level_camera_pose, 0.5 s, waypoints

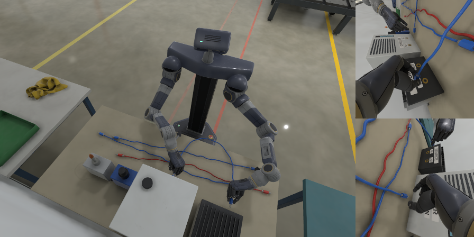R 17 993 344, -30 87 -40, 80 0 -60, 18, tips 15 24 124, 15 70 125, 6 43 74, -10 40 66, -21 39 60. L 307 954 187, -27 67 -69, 93 0 -37, 3, tips 16 -34 125, 16 -60 127, 6 -45 62, -10 -43 56, -22 -42 51. Base. Camera 1058, 3 81 58, 100 -4 0
R504748336470587460580500440018t500500500i500500500m500500500r500500500l500500500 L577739297473567431593500463003t500500500i500500500m500500500r500500500l500500500 B500500500

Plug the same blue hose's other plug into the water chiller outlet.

R503750332481580443595500468016t500501500i501499501m500500501r500500501l501500500 L577739297473567431593500463000t501484495i502516495l501500500
